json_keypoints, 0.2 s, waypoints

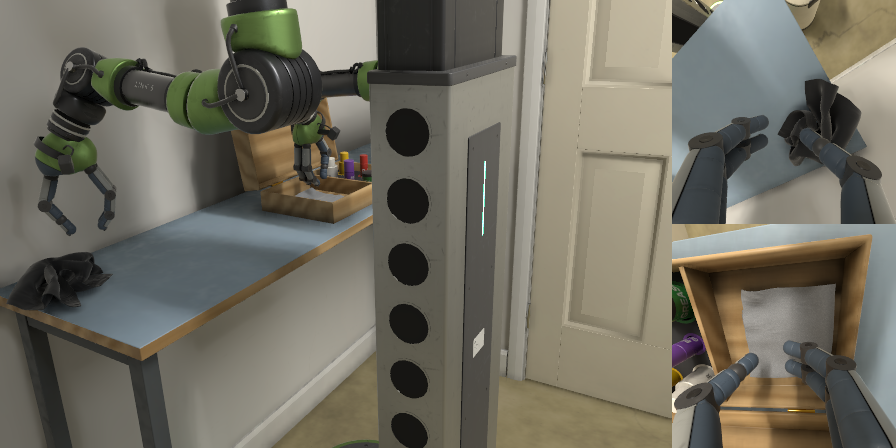R 337 -293 71, 0 -9 -100, 0 100 -9, 28, tips 0 -37 146, 12 8 147, -12 8 147. L 399 264 128, -6 -7 -100, 64 76 -9, 34, tips 0 26 146, 12 -25 147, -12 -25 147. Base. Camera -485 834 443, 53 -78 -33, -83 -55 -4
{"right": {"points": [336.8, -282.0, 190.7, 336.7, -316.3, 73.3, 336.7, -268.9, 69.0], "thumb": [0.0, -36.9, 145.6], "index": [11.5, 7.8, 146.9], "middle": [-11.5, 7.8, 146.6]}, "left": {"points": [406.2, 271.7, 247.3, 416.6, 284.2, 125.4, 382.1, 243.1, 130.1], "thumb": [0.0, 26.2, 145.7], "index": [11.5, -25.1, 146.7], "middle": [-11.5, -24.6, 146.6]}, "base": [0.0, 0.0, 0.000]}

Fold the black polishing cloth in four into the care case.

{"right": {"points": [335.9, -273.8, 199.3, 337.7, -302.3, 81.1, 335.2, -262.5, 78.2], "thumb": [0.0, -24.9, 145.6], "index": [11.5, 10.8, 146.9], "middle": [-11.5, 10.8, 146.6]}, "left": {"points": [406.4, 274.9, 245.8, 410.1, 279.2, 124.8, 389.0, 254.1, 127.7], "thumb": [0.0, 14.2, 145.7], "index": [11.5, -13.1, 146.7], "middle": [-11.5, -12.6, 146.6]}, "base": [0.0, 0.1, 0.000]}
